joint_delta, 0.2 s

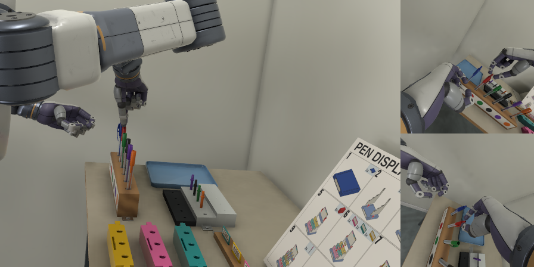R joints 102 -1 -109 79 74 -47 49, 582 168 945, 7 -5 -100, 74 67 2, 1, tips 15 36 124, 16 59 125, 6 44 66, -10 42 58, -21 41 53. L joints 23 73 -47 102 164 -18 -22, 537 262 900, 12 -93 -34, -99 -13 0, 7, tips 18 -31 106, 18 -63 108, 6 -44 74, -10 -41 66, -22 -39 60. Torso joints 655. Camera -258 -826 1245, 73 64 -23, 68 -73 13

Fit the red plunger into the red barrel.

R500500500500500500500505t500495500i499503500m500499502r500500501l500499502 L500500500500500500500501t500500501i500500500m500500500r500500500l500500500
